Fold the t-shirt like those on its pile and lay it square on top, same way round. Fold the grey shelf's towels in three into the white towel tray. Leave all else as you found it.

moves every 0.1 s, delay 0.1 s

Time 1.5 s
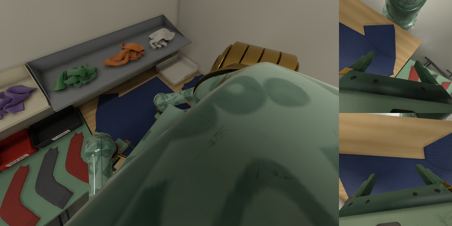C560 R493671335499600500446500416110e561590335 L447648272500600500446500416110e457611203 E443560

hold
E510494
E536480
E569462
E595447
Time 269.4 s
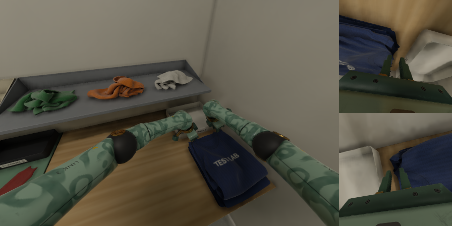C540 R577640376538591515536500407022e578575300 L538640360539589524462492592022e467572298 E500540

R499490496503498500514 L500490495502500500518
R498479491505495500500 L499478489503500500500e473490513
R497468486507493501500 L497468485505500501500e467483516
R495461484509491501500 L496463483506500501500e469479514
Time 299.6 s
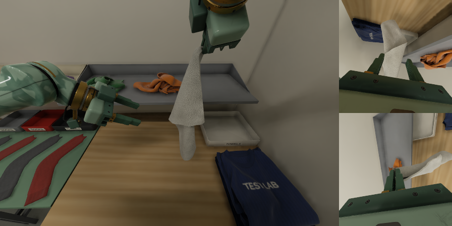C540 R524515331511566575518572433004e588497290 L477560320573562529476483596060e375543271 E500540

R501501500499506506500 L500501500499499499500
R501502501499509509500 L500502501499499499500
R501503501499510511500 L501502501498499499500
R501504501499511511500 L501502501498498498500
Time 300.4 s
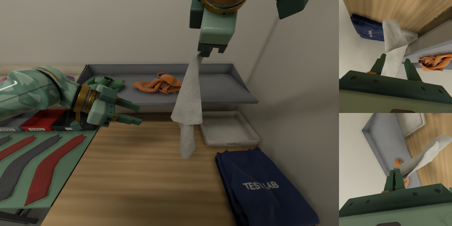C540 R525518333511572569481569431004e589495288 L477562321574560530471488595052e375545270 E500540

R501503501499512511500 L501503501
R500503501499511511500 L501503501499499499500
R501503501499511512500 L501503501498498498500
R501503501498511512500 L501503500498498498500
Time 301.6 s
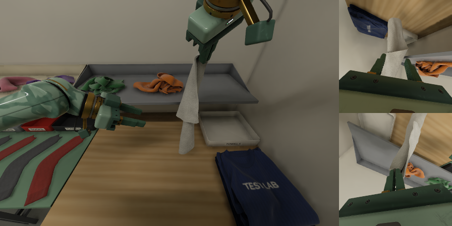C540 R526523335505581559421540453004e591495286 L479566323576556532463497593052e375548270 E500540

R500503501499512511500 L502504500498498499500
R501503501499512510500 L503504500500497498500
R501503501499513509500 L502504501501496498500
R500504501498514508500 L502503501501495498500
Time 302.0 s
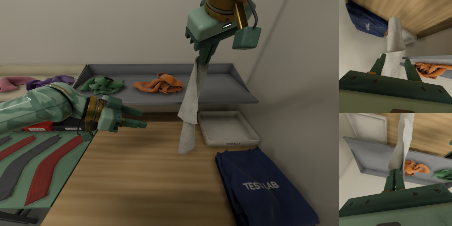C540 R526524336503582557410527466004e592494286 L479568323576556533460500592052e375549270 E500540

R500503501498514508500 L503503501501495498500
R501503502499514508500 L503504501501495499500
R501503502499514508500 L503504501501495499500
R501504501499514507500 L504504501501495498500
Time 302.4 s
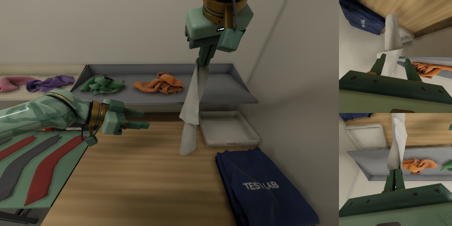C540 R526526336505584554402515485004e591493285 L480570324575553539454500589052e375550270 E500540

R500504501499514507500 L504504501501495498500
R500504501498514508500 L504504500501496498500
R501504501498514508500 L505505500501496499500
R501503501499514508500 L505505501501495499500
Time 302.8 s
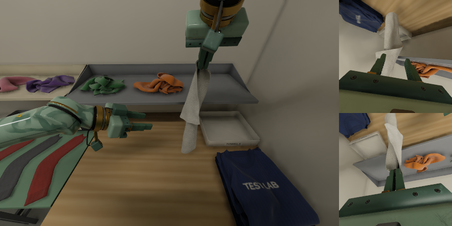C540 R526528337506586551400504506004e590491284 L482572324573551545448500585052e376552271 E500540

R500503501499514507500 L505504501501495498500
R500503501499514507500 L505505501501495498500
R500504501499514508500 L505505501502495498500
R500504501499514508500e500502502 L506505501502495498500
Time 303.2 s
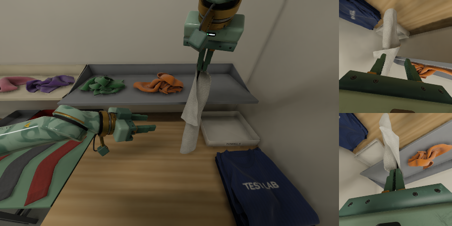C540 R526530338507588547405492529004e588490283 L485574325571548552441500581052e378556272 E500540

R501504501498514508500e499501502 L507505501501495499500e506507506
R500504502498513508500 L506505501501495499500
R500504501499513507500 L506504501501495498500
R500503500499511506500 L504504500501496498500
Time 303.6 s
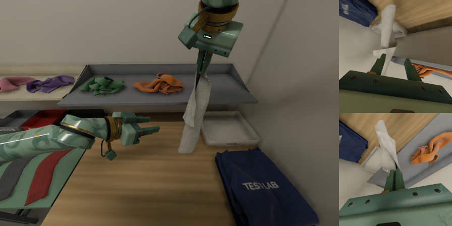C540 R526532339506590543414482548004e588490284 L487577325568545558435499576052e380560275 E500540

R500501500499508504500 L503502500501497499500
hold
R500500500
L500500499
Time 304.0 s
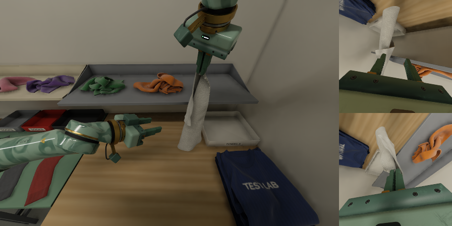C540 R526533339506591542420479556004e587489284 L488578326566544561432500574052e382563276 E500540

hold
hold
hold
hold
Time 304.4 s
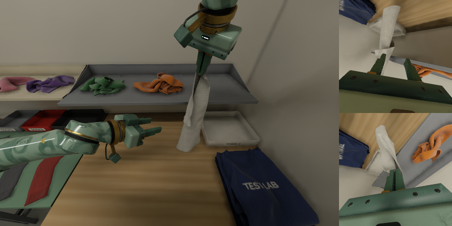C540 R526533339506591542420479556004e587490284 L488578326566544561432500574052e382564276 E500540

hold
hold
hold
hold
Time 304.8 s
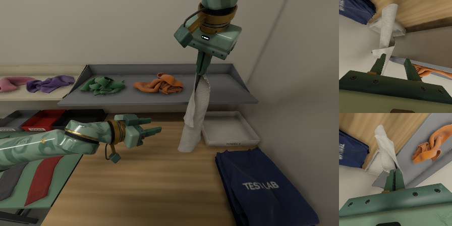C540 R526533339506591542420479556004e587490284 L488578326566544561432500574052e382564276 E500540

hold
hold
hold
hold
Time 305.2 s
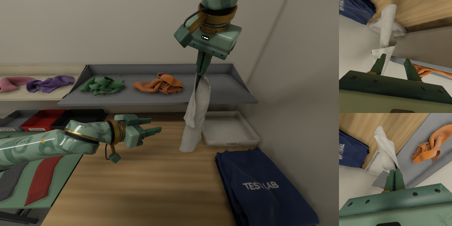C540 R526533339506591542420479556004e587490284 L488578326566544561432500574052e382564276 E500540

hold
hold
hold
hold
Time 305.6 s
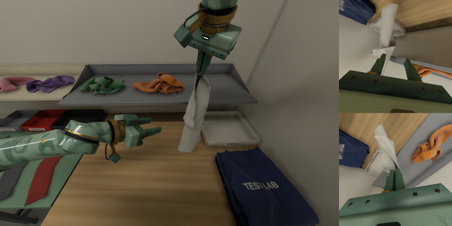C540 R526533339506591542420479556004e587490284 L488578326566544561432500574052e382564276 E500540

hold
hold
hold
hold
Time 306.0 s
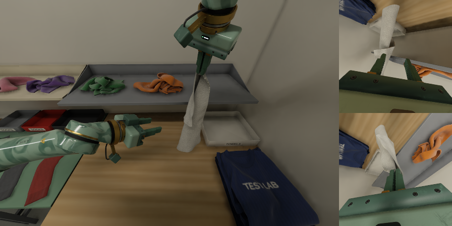C540 R526533339506591542420479556004e587490284 L488578326566544561432500574052e382564276 E500540

hold
hold
hold
hold
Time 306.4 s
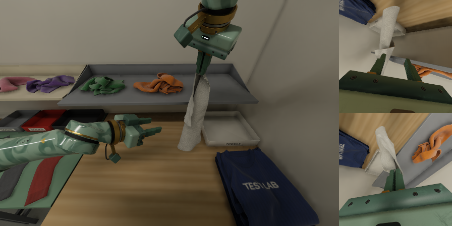C540 R526533339506591542420479556004e587490284 L488578326566544561432500574052e382564276 E500540

L506500497499496500492
L513501495499492501500
L520501495499488501500
L523500494499486501500
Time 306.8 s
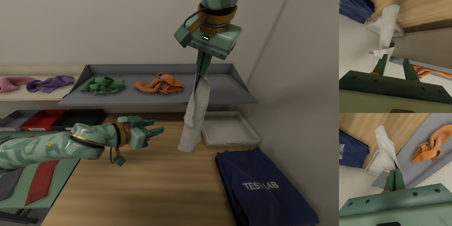C540 R526533339506591542420479556004e587490284 L492578325561545565427500568044e386566279 E500540

L524500494499485501500
L524500495499484501500
L524500497499484501500
L524500498500484501500e562518516
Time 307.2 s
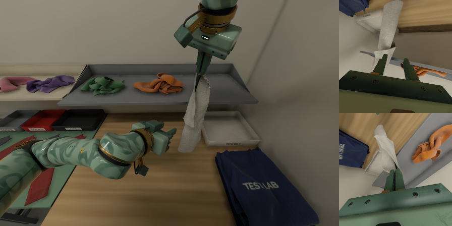C540 R526533339506591542420479556004e587490284 L502578323545547576414501550044e407575292 E500540

L524501498500484501500e563519509
L524502499500484500500
L525502499500484500500
L524502499501485500500
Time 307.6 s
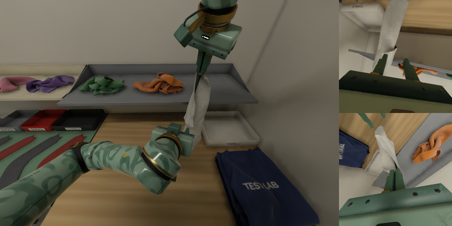C540 R526533339506591542420479556004e587489284 L513579322526547584404500529044e434583296 E500540

L518502499501488500500
L512501500500492500500
L505500500500496500500e514503495
L501500500e504499500
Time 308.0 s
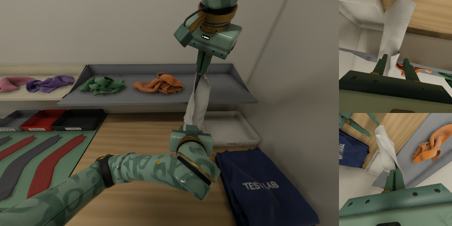C540 R526533339506591542420479556004e587489284 L520580322512547587401500514044e453591290 E500540

Le500499501
hold
hold
hold
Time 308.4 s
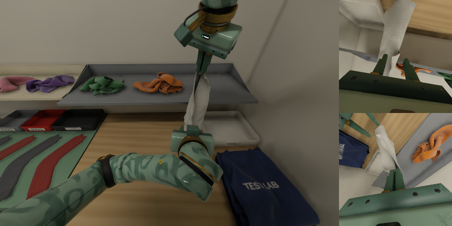C540 R526532339506591542420479556004e587489284 L520580322512547587401500513044e454591289 E500540

hold
hold
hold
hold
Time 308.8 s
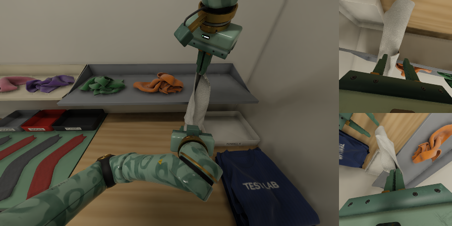C540 R526532339506591542420479556004e587489284 L520580322512547587401500514044e454591289 E500540

hold
hold
hold
hold
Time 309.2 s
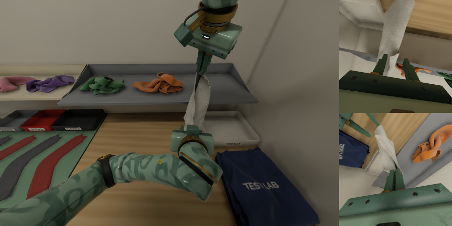C540 R526532339506591542420479556004e587489284 L520580322512547587401500514044e454591289 E500540

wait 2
L501500502
L501501506
L501502509
L501502511e494487510
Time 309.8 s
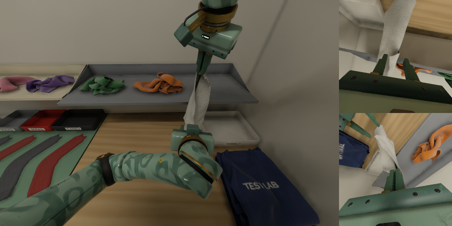C540 R526532339506591542420479556004e587489284 L521580323512547587401500514044e453590291 E500540

L502501512e494486510
L502502511e495487509
L501502509500500500500e496491506
L500500506e497494504
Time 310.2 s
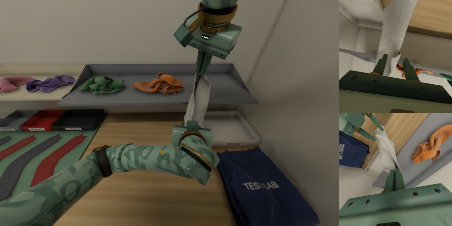C540 R526533339506591542420479556004e587490284 L521581329512547587401500513044e451585295 E500540

L500499503e499496502
Le500498501
hold
hold
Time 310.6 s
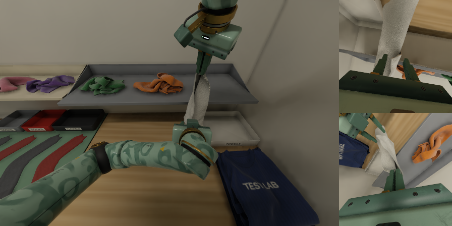C540 R526533339506591542420479556004e587490284 L521581330512547587401500513044e450583296 E500540

hold
hold
hold
hold
hold
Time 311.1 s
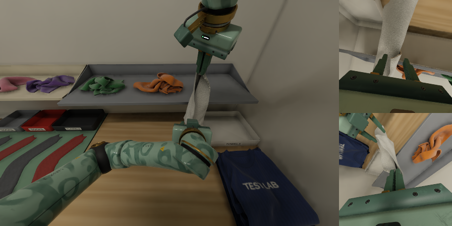C540 R526533339506591542420479556004e587490284 L521581330512547587401500513044e450583296 E500540

hold
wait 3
L501499502500500500460
L502499505500500500460
L502499504500500500470
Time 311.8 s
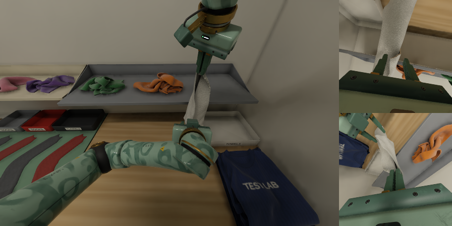C540 R526533339506591542420479556004e587490284 L522581331512547587401500513030e450583296 E500540

hold
hold
hold
hold
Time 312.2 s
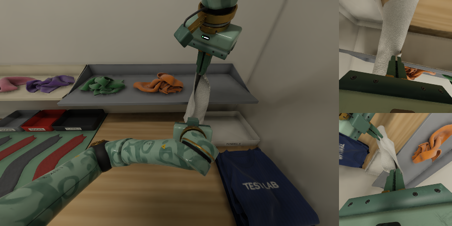C540 R526533339506591542420479556004e587490284 L522581332512547587401500513003e450582297 E500540

hold
hold
hold
hold
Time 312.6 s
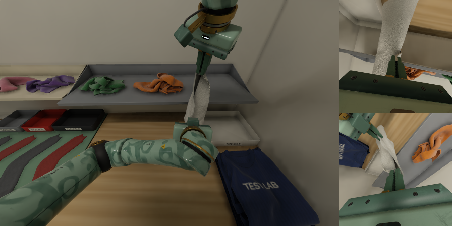C540 R526533339506591542420479556004e587490284 L522581332512547587401500513003e450582297 E500540

hold
hold
hold
hold
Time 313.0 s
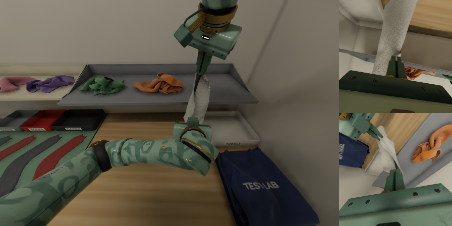C540 R526533339506591542420479556004e587490284 L522581332512547587401500513003e450582297 E500540

hold
hold
hold
hold
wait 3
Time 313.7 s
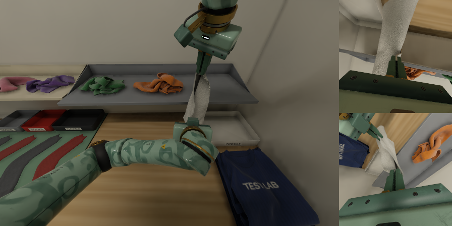C540 R526533339506591542420479556004e587490284 L522581332512547587401500513003e450582297 E500540

hold
hold
hold
R499500499500497499500 L497499500500503500500
R499500499500493497500 L493499501500506500500
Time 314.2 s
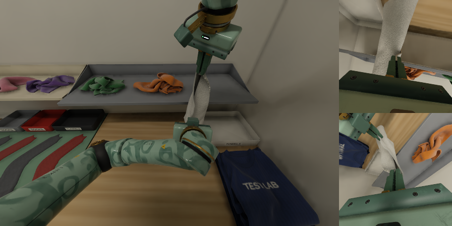C540 R526533339506591542420479556004e587490284 L522581332512547587401500514003e450582297 E500540

R500500499500488495500 L489499502499508501500
R500500500500486493500 L487498501499510501500
R500500500500485493500 L487496501499511500500e464481508
R500500499500485493500 L487496501499512500500
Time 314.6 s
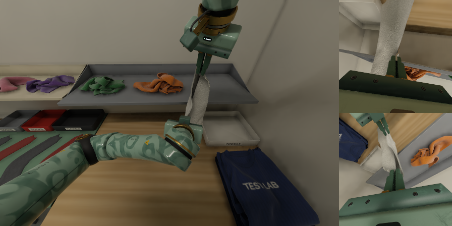C540 R526533339505590543410486540004e588491285 L517581333523548585404500526003e440578299 E500540

R500500499500485493500 L487496501499512500500
R500500499500485492500 L488495501499511500500
R500501499500485492500 L488494501500511501500
R500501499500485493500 L487494501499512501500
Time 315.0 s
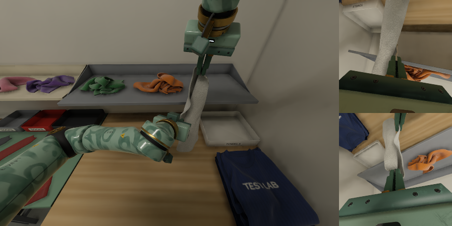C540 R526533339505590544402497519004e589493286 L512579333536549579409500542003e425571301 E500540

R500500499500484493500 L487493501499512500500
R500500499500484493500 L488493500499511500500
R500501498500485493500 L488493501500510502500
R500501498500486493500 L487493501500510503500
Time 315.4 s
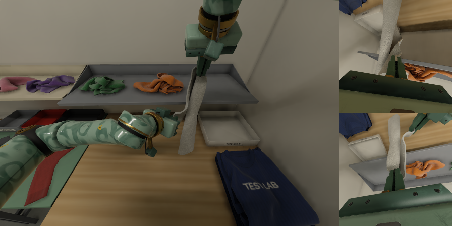C540 R526534339504589545400507496003e590496288 L507576334549550572417499556003e411566298 E500540

R500500499500485492500 L486492501500508506500
R500500499500485492500 L485492501500507509500e485476498
R501501499501485493500 L485492501500506510500
R501501499501485493500 L485490501500506510500
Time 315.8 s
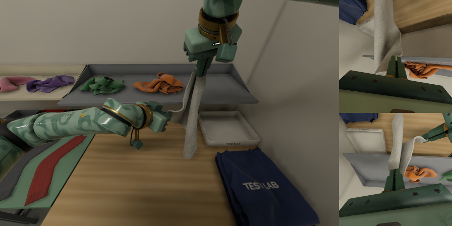C540 R526534338504589546405518474003e591498289 L500573334551555566425491566003e402558295 E500540

R501501498501485493500 L485489501501506511500
R500501498501485493500 L484488502501506511500
R501501499500485493500 L485488501500505510500
R501501499500485492500 L485487501500505510500
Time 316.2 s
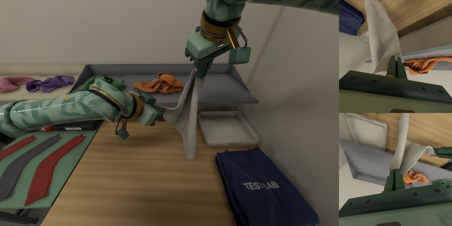C540 R526535338502588548416528454003e593500290 L494568335548562562433480572003e398549294 E500540

R501501499501485492500 L486486501501506511500
R500500498501485493500e503510505 L487486501501506511500
R500500498501485493500 L489486500500506511500
R501501499501485493500 L490486500500506511500
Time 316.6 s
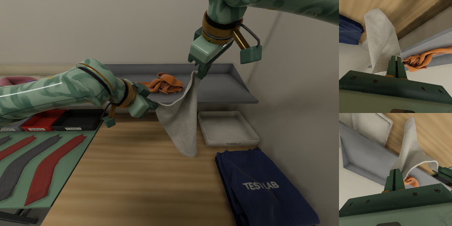C540 R527535338501587549432537437003e594504292 L488562336543569558444470577003e395542293 E500540

R501501499500485492500 L491485499500505513500
R500501499500485492500 L490485499500505515500
R500501499500486493500 L491484499499505516500
R501501499500486493500 L491483499499505517500
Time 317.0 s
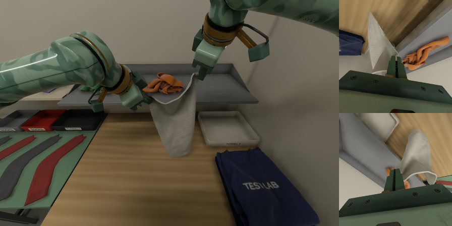C540 R527536338500587550452544424003e595507293 L483556335533577555457460581003e396532293 E500540

R501502499500486492500 L491482499500505517500
R501501499500486492500 L491481499500505516500
R500501499500485492500 L491481499499505516500
R500502499500485492500 L492480499499505516500
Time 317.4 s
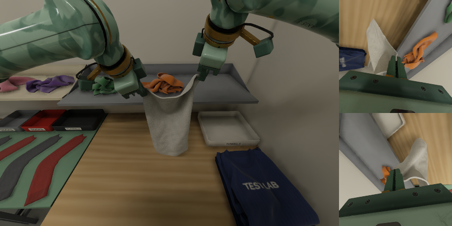C540 R527537338499587550475548416003e595509294 L480548335517584552474453584003e401521293 E500540

R501501499500485493500 L493479500500506516500
R501501499500486493500 L494478500500505515500
R500501499500489494500 L496483499500504512500
R499500499501492496500 L497488499500503509500
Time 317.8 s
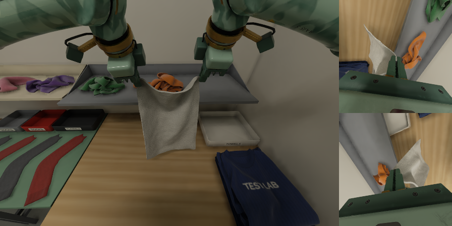C540 R527537337498587550496550413003e596512295 L477541335504586550490450586003e406511292 E500540

R500500499500496498500 L498494499
hold
L500499500500500500500
hold
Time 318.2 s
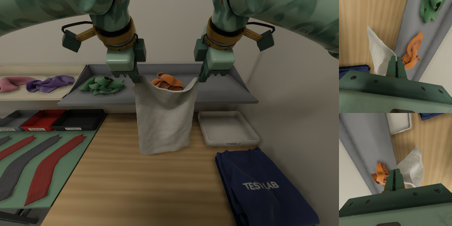C540 R527538337498587550504550413003e596513296 L476538335498587550496450587003e409507292 E500540

hold
hold
hold
hold
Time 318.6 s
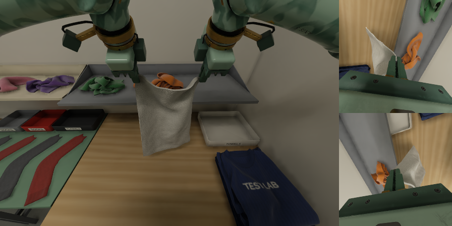C540 R527538337498587550504550413003e596513296 L476538335498587550496450587003e409507292 E500540

hold
hold
hold
hold
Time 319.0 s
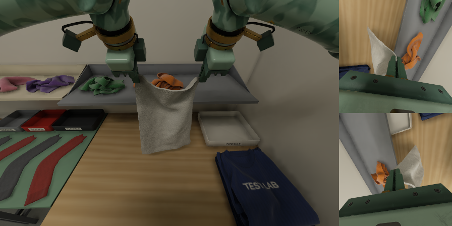C540 R527538337498587550504550413003e596513296 L476538335498587550496450587003e409507292 E500540

hold
hold
hold
hold
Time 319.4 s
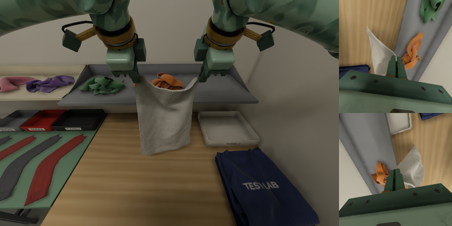C540 R527538337498587550504550413003e596513296 L476538335498587550496450587003e409507292 E500540

hold
hold
hold
hold
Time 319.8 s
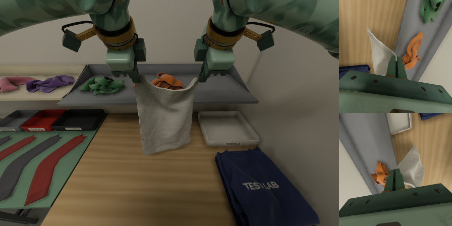C540 R527538337498587550504550413003e596513296 L476538335498587550496450587003e409507292 E500540

hold
hold
hold
hold
